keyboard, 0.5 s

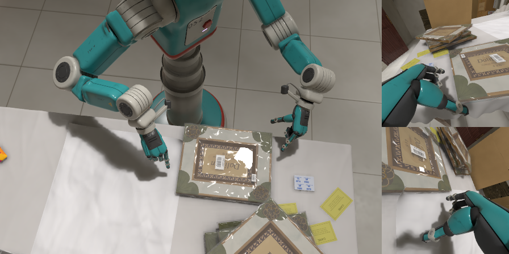R -76 813 280, 1 100 -1, 47 -1 -88, 47, tips 10 -8 81, 10 69 82, 4 29 49, -7 26 44, -14 26 40. L 215 810 325, -62 77 -15, -23 1 97, 47, tips 10 8 81, 10 -69 82, 4 -29 50, -7 -26 44, -14 -25 40. Camera 849, 0 92 39, 100 0 0

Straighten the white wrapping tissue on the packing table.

R> a1 f6 s2
